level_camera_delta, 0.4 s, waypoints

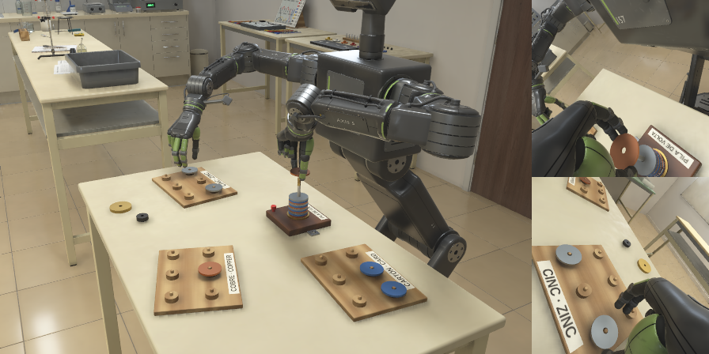R -227 548 1425, -2 100 -2, -39 -3 -92, 55, tips 15 11 124, 24 81 125, 6 82 125, -10 40 66, -22 39 60. L 85 465 1141, 0 100 3, 12 3 -99, 41, tips 15 -19 124, 24 -75 125, 6 -75 125, -10 -41 60, -22 -40 55. Base. Camera 605, 0 39 92, 100 0 0

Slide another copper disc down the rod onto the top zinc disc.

R500500500500500500501t500499500i500500500m500500500r500500500l501501499 L498514502500500500485t501495499i500502500m500502499r500500500l500500501 B500500500
